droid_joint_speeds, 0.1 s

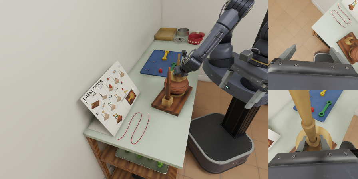R joints -62 65 -45 104 -16 60 133, 393 -153 188, -6 -71 -71, -100 9 0, 39. L joints -12 1 -16 104 -21 54 2, 447 310 383, 34 0 -94, 0 -100 0, 110. Torso joints 567. Base. Camera 889 613 781, -19 -76 -63, -95 31 -9

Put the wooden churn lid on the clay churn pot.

[-0.02, -0.01, -0.01, -0.01, -0.01, 0.04, -0.01, 0.49, 0.00, 0.00, 0.00, 0.00, 0.00, 0.00, 0.00, 0.00, 0.000, 0.000, 0.000, 0.00]
